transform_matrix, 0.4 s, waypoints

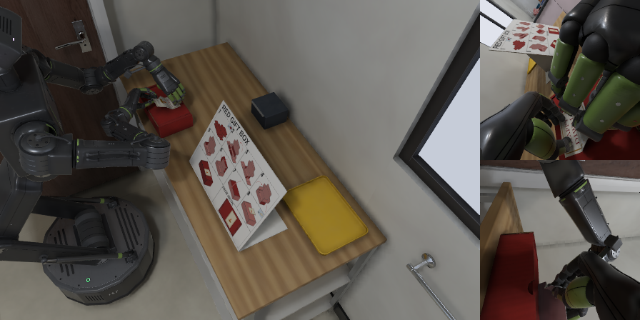R 434 115 110, 89 11 -45, 15 85 51, 0, tips 15 42 124, 21 52 125, 4 54 125, -12 49 121, -27 51 109. L 516 107 86, 26 5 -97, -23 97 -1, 28, tips 15 -25 124, 20 -66 125, 4 -68 125, -13 -69 121, -28 -71 109. Base. Camera 224 -1044 1188, 29 54 -79, 90 -44 3
right matrix: -0.434 0.154 0.887 0.434 0.518 0.849 0.106 0.115 -0.737 0.506 -0.449 0.110; gripper: 0.000; thumb: 0.015 0.042 0.124; index: 0.021 0.052 0.125; middle: 0.004 0.054 0.125; ring: -0.012 0.049 0.121; little: -0.027 0.051 0.109
left matrix: -0.939 -0.229 0.255 0.516 -0.224 0.973 0.051 0.107 -0.260 -0.009 -0.965 0.086; gripper: 0.028; thumb: 0.015 -0.025 0.124; index: 0.020 -0.066 0.125; middle: 0.004 -0.068 0.125; ring: -0.013 -0.069 0.121; little: -0.028 -0.071 0.109
base: 0.000 0.000 0.000

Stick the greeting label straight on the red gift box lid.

right gripper: 0.010; thumb: 0.015 0.033 0.124; index: 0.021 0.061 0.125; middle: 0.004 0.063 0.125; ring: -0.012 0.057 0.121; little: -0.027 0.060 0.109
left matrix: -0.943 -0.227 0.245 0.514 -0.219 0.974 0.058 0.107 -0.252 0.001 -0.968 0.079; index: 0.023 -0.071 0.126
